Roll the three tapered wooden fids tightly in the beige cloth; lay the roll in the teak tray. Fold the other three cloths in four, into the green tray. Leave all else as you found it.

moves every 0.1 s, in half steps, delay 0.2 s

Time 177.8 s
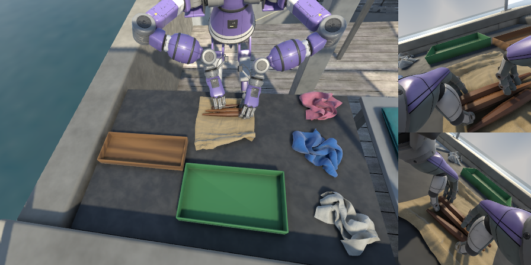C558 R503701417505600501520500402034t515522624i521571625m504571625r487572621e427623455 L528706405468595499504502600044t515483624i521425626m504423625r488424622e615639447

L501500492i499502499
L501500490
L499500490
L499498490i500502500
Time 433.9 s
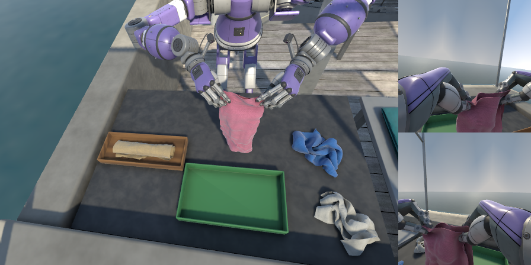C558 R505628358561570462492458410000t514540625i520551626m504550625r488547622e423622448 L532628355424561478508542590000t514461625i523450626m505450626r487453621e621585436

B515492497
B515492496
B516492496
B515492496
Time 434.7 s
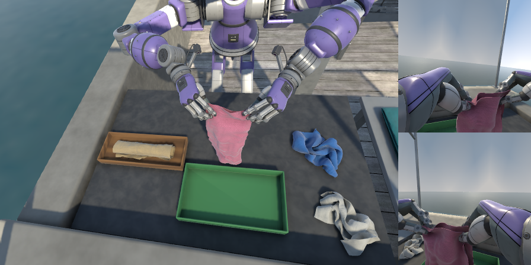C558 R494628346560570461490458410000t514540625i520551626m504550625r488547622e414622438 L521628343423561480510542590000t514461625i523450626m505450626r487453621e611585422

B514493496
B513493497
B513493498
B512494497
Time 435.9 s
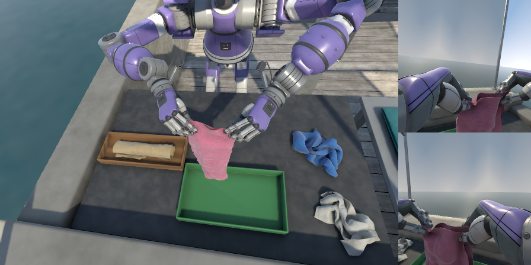C558 R480628333559570459488458410000t514540625i520551626m504550625r488547622e402622427 L507628329423561482512542590000t514461625i523450626m505450626r487453621e599585405

B504498499
B503498499
hold
B501499500
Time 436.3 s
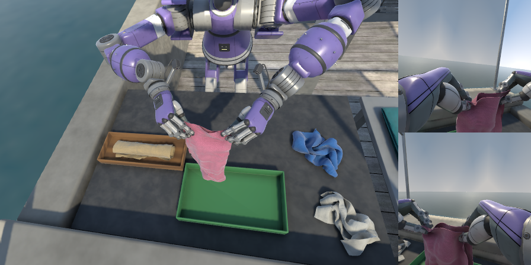C558 R477628330559570459488458410000t514540625i520551626m504550625r488547622e401622425 L504628327423561482512542590000t514461625i523450626m505450626r487453621e597585403

hold
hold
hold
hold
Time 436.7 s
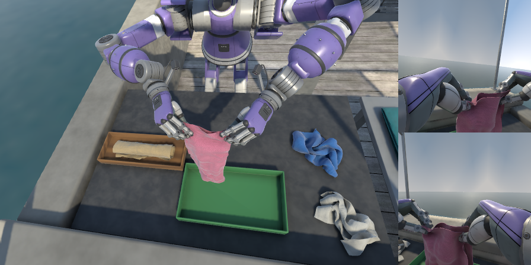C558 R477628330559570459487458410000t514540625i520551626m504550625r488547622e400622425 L504628326423561482512542590000t514461625i523450626m505450626r487453621e596585402

hold
hold
hold
hold
hold
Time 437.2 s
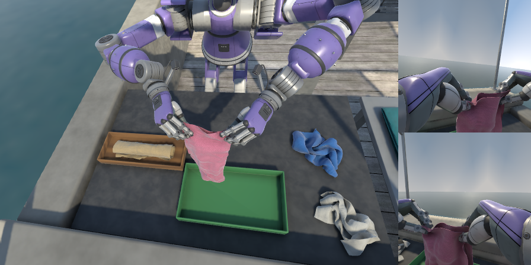C558 R477628330559570459487458410000t514540625i520551626m504550625r488547622e400622425 L504628326423561482512542590000t514461625i523450626m505450626r487453621e596585402

R499502492500494500500 L498500502
R495502484500488500500 L496500504500500498500
R494502475500482502500 L492502505
R492502471500478502500 L491506507500500496500
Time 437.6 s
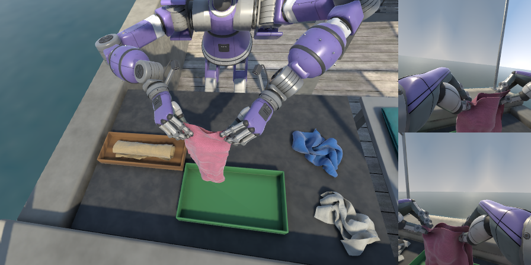C558 R477628330559570459488458410000t514540625i520551626m504550625r488547622e400622424 L504628326423561482512542590000t514461625i523450626m505450626r487453621e596585402

R494506468500478502500 L491508507
R494508468500478502500 L494510506498500498500
R498516470500478502500 L494516506498500498500
R502522472500478500500 L494524506500498496500
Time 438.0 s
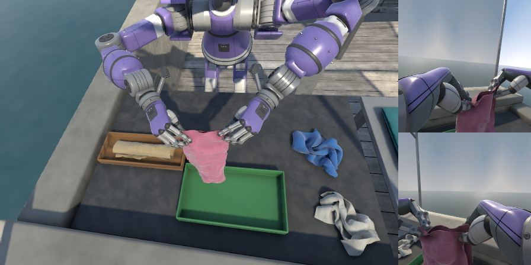C558 R476629324564570469503458409000t514540625i520551626m504550625r488547622e402619422 L502629328424562482513542590000t514461625i523450626m505450626r487453621e594582403

R506530476498482500500 L494530506
R507532482498486502500 L496532504
R505526488498490502500 L498526504
R505518492500492502500 L498518502
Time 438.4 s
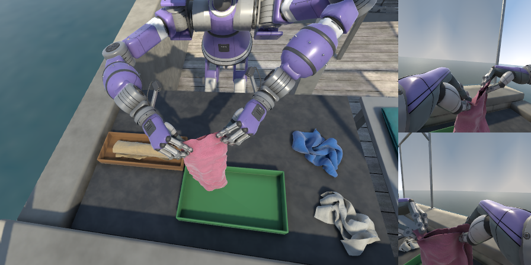C558 R476634318568571479517458411000t514540625i520551626m504551625r488547622e408626416 L501634329425564481513542590000t514461625i523450626m505450626r487453621e592582401

R502510496
L500502500
hold
hold
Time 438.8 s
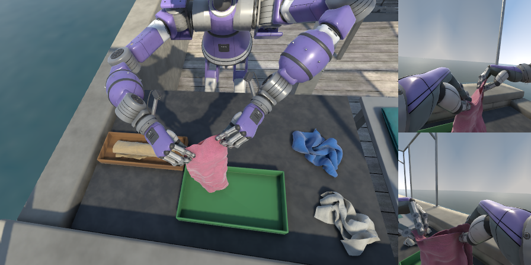C558 R477638316568571483523458412000t514540625i520551626m504551625r488547622e412630413 L500638329425564481513542590000t514461625i523450626m505450626r487453621e591584400

hold
hold
hold
hold
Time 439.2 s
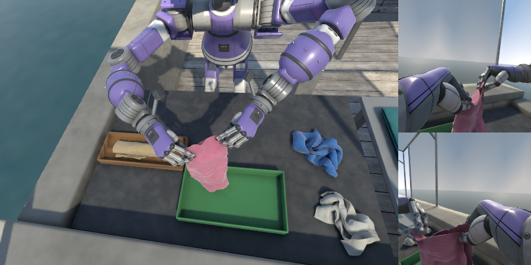C558 R477638316568571483522458412000t514540625i520551626m504551625r488547622e412630413 L501638329425564481513542590000t514461625i523450626m505450626r487453621e591584400

hold
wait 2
R500502500500498500500 L495504508500504500500
R502506502500496500500 L491510515500508500500
R504514502500494500500 L489520519502512500500
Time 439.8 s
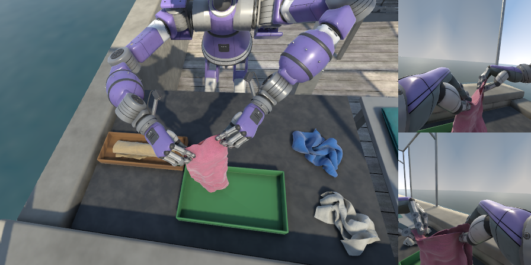C558 R477638316568571483522458412000t514540625i520551626m504551625r488547622e412630413 L501638329425564481513542590000t514461625i523450626m505450626r487453621e591584400

R504518500 L491524517504514502500
R502522496500500500500 L502524502502508500500
R502524496500504500500 L511522487500498498500
R500522494500510500500e494498506 L514516475500494498500
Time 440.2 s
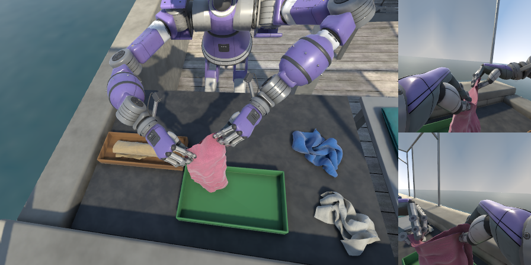C558 R477641317568571485525458413000t514540625i520551626m504551625r488547622e412632413 L498642333424564488520541589000t514461625i523450626m505450626r487453621e594589398

R499516492500512500500 L512510469498492498500
R497510492498514500500 L511506465498492496500
R494510494498516502500 L507504464498492496500
R492508493498518502500 L505502464496492496500
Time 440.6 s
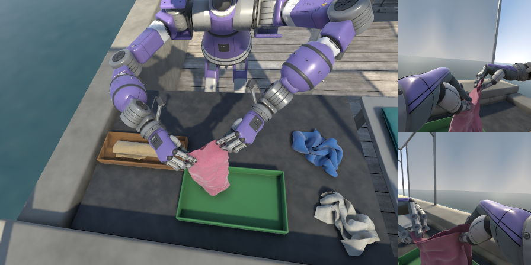C558 R478645315567571481520458412000t514540625i520551626m504551625r488547622e412632413 L501645328425565486518541589000t514461625i523450626m505450626r487453621e594592397

R493506491496518502500 L503502462494494496500
R493510489496518502500 L501502462494494496500
R495512490496516502500e496470502 L501504464496496498500
R495514490496516500500 L498510466494496498500
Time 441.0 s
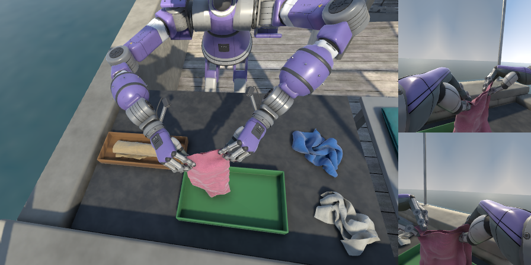C558 R476647313564572471509456411000t514540625i520551626m504550625r488547622e409628415 L502646320428566480515543589000t514461625i523450626m505450626r487453621e590592395

R497518490496514500500 L496516466494498498500
R497522488496510502500e504524498 L496520470494498498500
R497522486496510502500e506530496 L496524472494498498500
R495522484496510502500e508538499 L496524474492498499500
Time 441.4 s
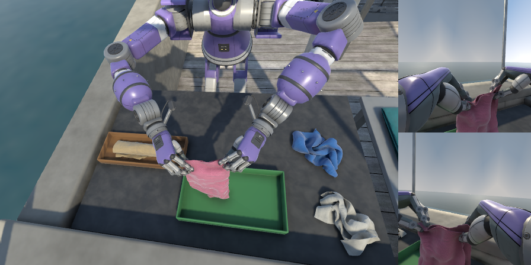C558 R475650311559571462499453412000t514540625i520551626m504550625r488547622e409626415 L502648313430567476513546588000t514461625i523450626m505450626r487453621e586595391

R495526484494510502500e510542499 L496526472492498499500
R495524484494508502500e512538497 L498526472494498500500
R497526482494508502500 L496528474494500500500
R497526482494506502500 L496528476492500499500e497548488
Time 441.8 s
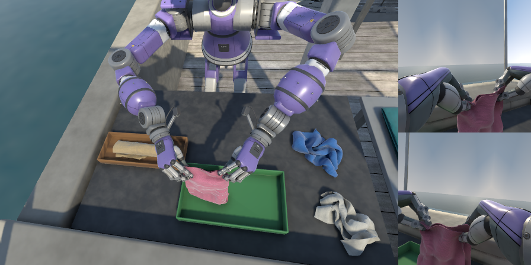C558 R474655307556570456494450413000t514540625i520551626m504550625r488547622e411633414 L501653306431566472513550586000t514461625i523450626m505450626r487453621e583602388

R497528480494506502500 L498530474492498499500
R497526480492504501500 L498530474494498502500
R497528480492504501500 L496528476494500502500
R497530480494504502500 L498530476494500500500
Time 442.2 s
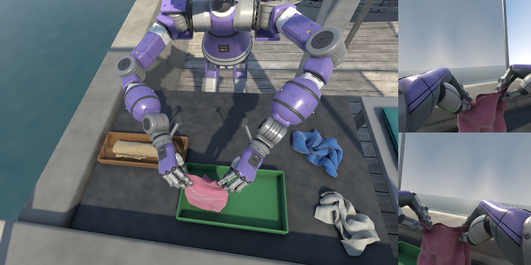C558 R473661303553569450491447416000t514540625i520551626m504550625r488547622e414641413 L500659301431565468513554583000t514461625i523450626m505450626r487453621e582612385

R497528480494504502500 L498528476492498499500
R497526480492504501500 L498528476492498499500
R496530478494504502500 L496530476494500500500
R498530478494502502500 L498530476494500502500
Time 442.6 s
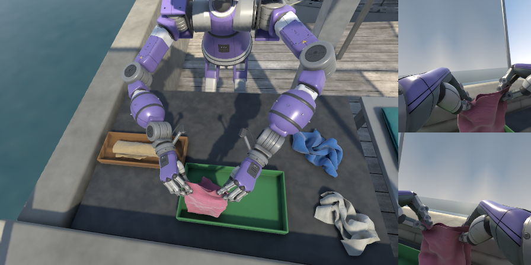C558 R472666299550567446489442419000t514540625i520551626m504550625r488547622e419648412 L499665295431564465512558581000t514461625i523450626m505450626r487453621e579621384

R500528478494502502500 L498530476494498502500
R497532480494502502500 L498530476494498500500
R495528480494502502500 L496530478494498500500
R497522484496502502500 L497524482494498500500
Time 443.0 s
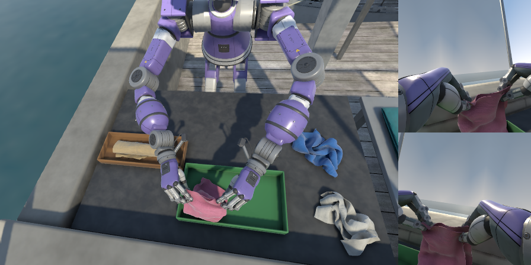C558 R472673294549565442488439422000t514540625i520551626m504550625r488547622e425652410 L499672290431562462512561578000t514461625i523450626m505450626r487453621e573630383

R499516488 L499516488
hold
hold
hold
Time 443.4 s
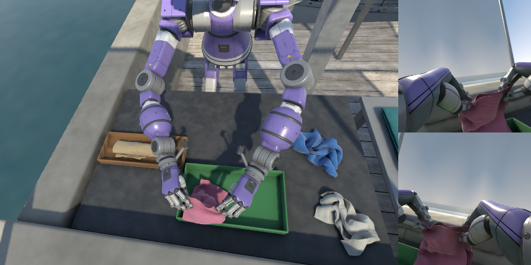C558 R471678290547564439488436424000t514540625i520551626m504550625r488547622e430654408 L498677286432560459511564576000t514461625i523450626m505450626r487453621e567635382

hold
hold
hold
hold
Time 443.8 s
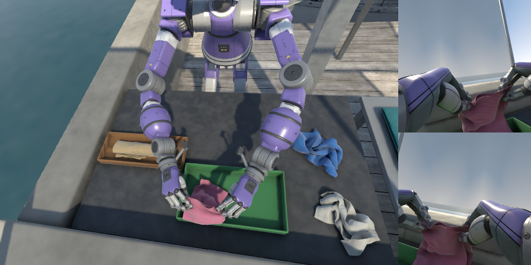C558 R471678290547564439488436424000t514540625i520551626m504550625r488547622e431654408 L498677286432560459511564576000t514461625i523450626m505450626r487453621e566635382

hold
hold
Le506518506
Le509530509
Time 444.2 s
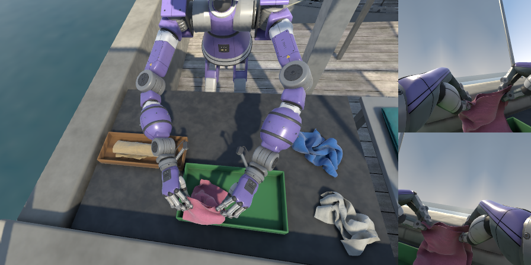C558 R471678290547564439488436424000t514540625i520551626m504550625r488547622e431654408 L498677286432560459511564576000t514461625i523450626m505450626r487453621e566635382

Le509530509
Le508528507
Le506526506
Le504524506
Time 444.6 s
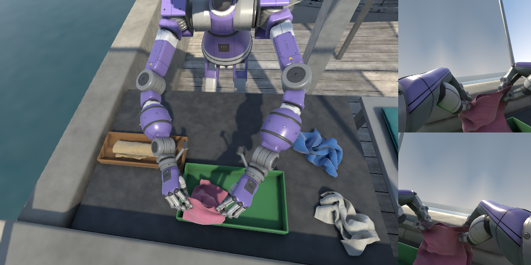C558 R471678290547564439488436424000t514540625i520551626m504550625r488547622e431654408 L498677286432561459511564576000t514461625i523450626m505450626r487453621e568640384

Le502522506
Le500520506
hold
hold
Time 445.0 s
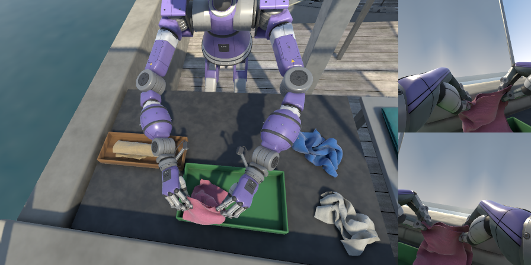C558 R471678290547564439488436424000t514540625i520551626m504550625r488547622e431654408 L498677286432561459511564576000t514461625i523450626m505450626r487453621e569645385

hold
hold
R498484506 L497488508502500500500
R495468516502498498500 L497472516504500500500
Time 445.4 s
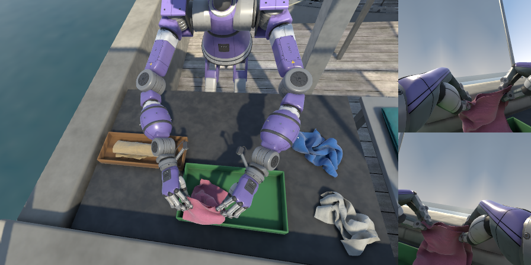C558 R471678290547564439488436424000t514540625i520551626m504550625r488547622e431654408 L498677286432560459511564576000t514461625i523450626m505450626r487453621e569646386

R494452526506498498500 L496458526506502500500
R496446532508498499500 L496448532508502501500
R498444534508498497500 L498446534508502501500e539504513
R499444536508498497500 L500444534508502501500e537496511
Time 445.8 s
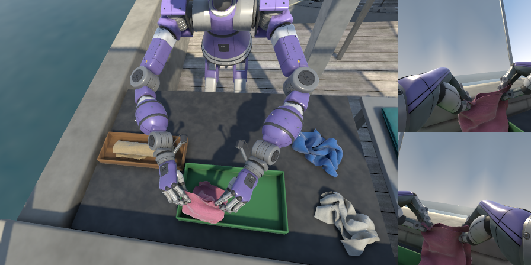C558 R470671294548565441488438422000t514540625i520551626m504550625r488547622e425651410 L497670290431562462512561578000t514461625i523450626m505450626r487453621e574647387

R501442536508498497500 L501444536508502501500e537488509
R503444536510498499500 L503446536510502503500
R505444536510498499500 L505444538510502503500
R507444539508498499500e469458514 L507444539510502503500
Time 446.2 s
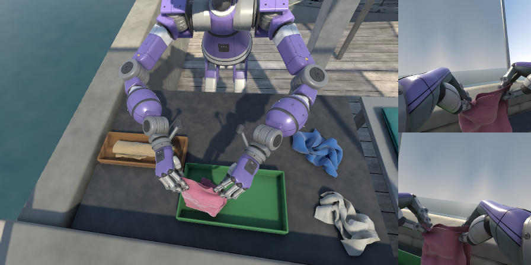C558 R470659302550567446488443418000t514540625i520551626m504550625r488547622e416644414 L497659298431564466512557582000t514461625i523450626m505450626r487453621e582647389

R507448541508498497500e471462514 L507446541508504503500
R505446542506500496500e473464516 L505448540508504503500
R505450542506500498500e477470516 L505452540508502503500
R505446542506498498500 L505446542506502502500
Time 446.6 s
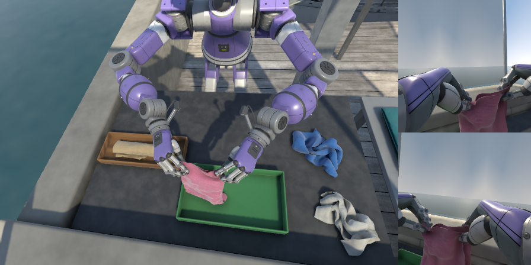C558 R472647310552570450487449415000t514540625i520551626m504550625r488547622e409636417 L499647306429564472513551585000t514461625i523450626m505450626r487453621e589643391

R507452543506496496500 L507450543506502502500
R507448543504498496500 L507450545506502502500
R505454546504498496500 L507456547504502502500
R506460551 L506460551504502502500
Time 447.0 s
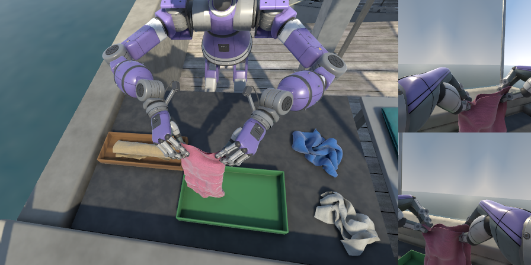C558 R473636320554570454487453413000t514540625i520551626m504550625r488547622e404630420 L500636316428564475513547587000t514461625i523450626m505450626r487453621e595639393

R508474559502498498500 L508474559e529488516
R510488563 L508488563e534496522
R509496567 L507498567e532502524
R509500567498500500500 L509500567e532506526
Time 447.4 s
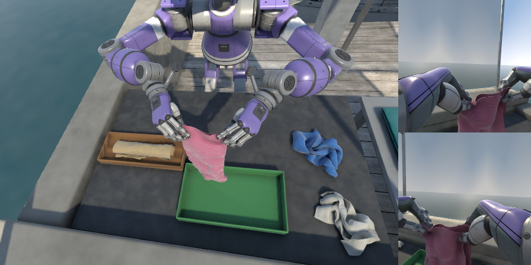C558 R475629331555570455487454412000t514540625i520551626m504550625r488547622e400627425 L502629327427564477513546588000t514461625i523450626m505450626r487453621e600636395

R507502565 L509502567498502502500e528504526
R507504567498500500500 L509504567496502502500
R509504567496500500500e482498533 L507504565496500500500
R510506563496498502500 L508506563496500500500
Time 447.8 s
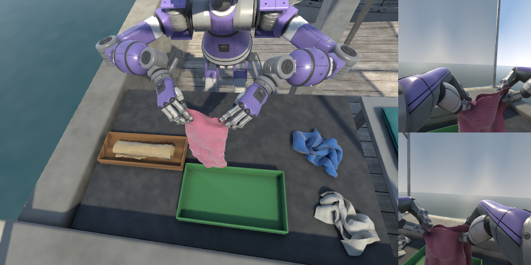C558 R477629345555570454487453413000t514540625i520551626m504550625r488547622e395628432 L504629342426563477513547587000t514461625i523450626m505450626r487453621e607637401

R506506551496498502500 L506504551496500500500
R506504532 L504502532
R503502516 L501502516498502500500
hold
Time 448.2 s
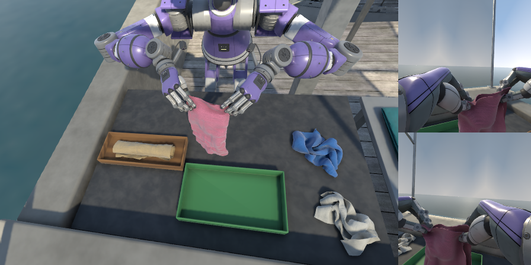C558 R479630358555568452487450414000t514540625i520551626m504550625r488547622e392628438 L506630354426562474512550586000t514461625i523450626m505450626r487453621e612639406

hold
hold
hold
hold
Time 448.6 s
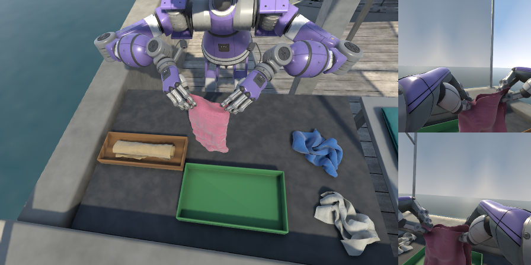C558 R479630359555568452488450414000t514540625i520551626m504550625r488547622e391628439 L506630355426562474513550585000t514461625i523450626m505450626r487453621e613639407

hold
hold
B502500500
B505500500
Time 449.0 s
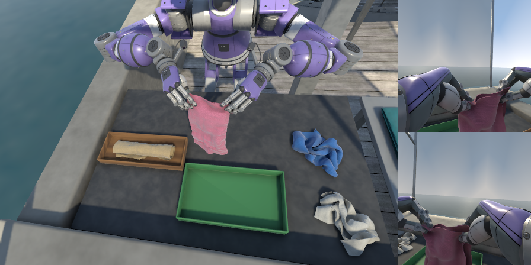C558 R479630359555568452488450414000t514540625i520551626m504550625r488547622e391628439 L506630355426562475513550585000t514461625i523450626m505450626r487453621e613639407

B509500500
B512500500
B513500500
B513500500
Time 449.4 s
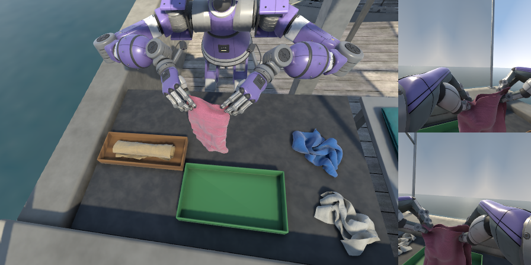C558 R479630356555568452488450414000t514540625i520551626m504550625r488547622e391628437 L505630352426562475513550585000t514461625i523450626m505450626r487453621e613639405

B511500500
B509500500
B505500500
hold
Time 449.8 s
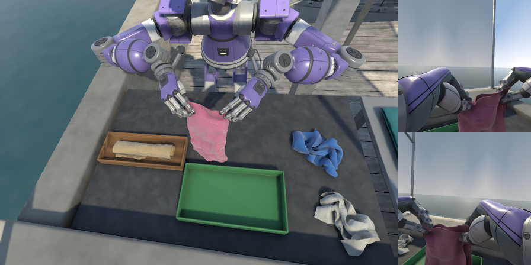C558 R478630351555568452488450414000t514540625i520551626m504550625r488547622e390628432 L505630347426562475513550585000t514461625i523450626m505450626r487453621e612639400

hold
hold
hold
hold
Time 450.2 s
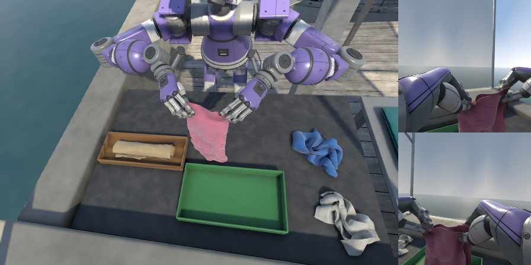C558 R478630350555568452488450414000t514540625i520551626m504550625r488547622e390628431 L504630346426562475513550585000t514461625i523450626m505450626r487453621e612639399

hold
hold
hold
hold
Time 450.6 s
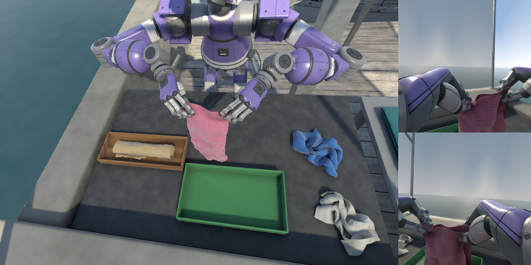C558 R478630350555568452488450414000t514540625i520551626m504550625r488547622e390628431 L504630346426562475513550585000t514461625i523450626m505450626r487453621e612639399

hold
hold
hold
hold
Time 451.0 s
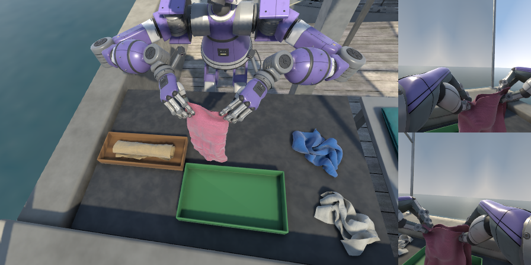C558 R478630350555568452488450414000t514540625i520551626m504550625r488547622e390628431 L504630346426562475513550585000t514461625i523450626m505450626r487453621e612639399

hold
hold
hold
hold
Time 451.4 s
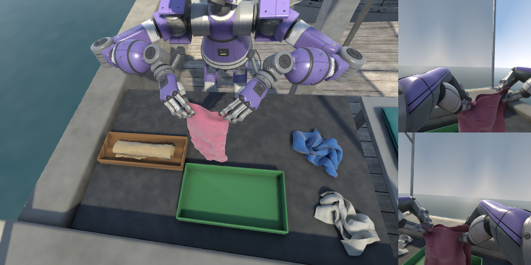C558 R478630350555568452488450414000t514540625i520551626m504550625r488547622e390628431 L504630346426562475513550585000t514461625i523450626m505450626r487453621e612639399

hold
hold
hold
R500502500 L500502500
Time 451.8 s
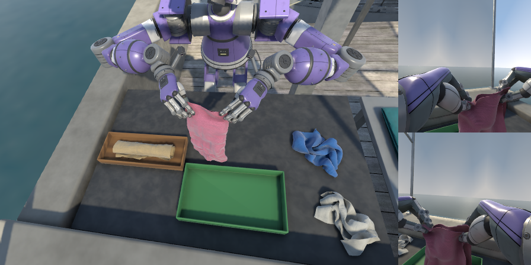C558 R478630350555568452488450414000t514540625i520551626m504550625r488547622e390628431 L504630346426562475513550585000t514461625i523450626m505450626r487453621e612639399

R504512498 L504512498
R506524496498500500500 L506524498498498500500
R509536493496498500500 L510536495496498500500
R509542489494498500500 L511542489496498498500
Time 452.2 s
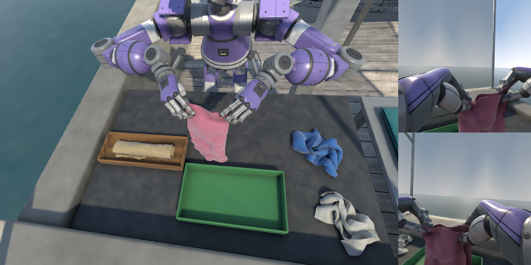C558 R478632350555568452488450414000t514540625i520551626m504550625r488547622e390629430 L505632346426562474513550585000t514461625i523450626m505450626r487453621e612639399

R507544482494500502500 L507544480494496498500
R504540476 L502540476494496498500
R498536468496502502500 L498536470494498498500
R497530462494502502500 L497530464494498498500
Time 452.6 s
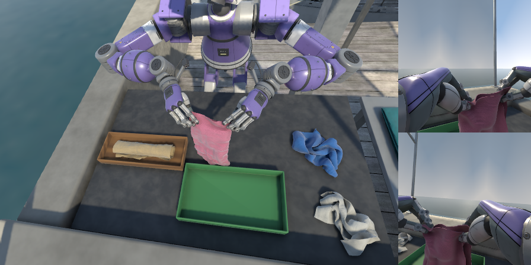C558 R480639348555567450489447416000t514540625i520551626m504550625r488547622e392635430 L507639344427562471512553584000t514461625i523450626m505450626r487453621e613644402

R497526460496502502500e511514485 L497526460496498498500
R497522458496502504500e511508483 L497524458496498498500
R497520458496502504500 L495520458494498498500
R495522458496502504500 L497522458494496498500
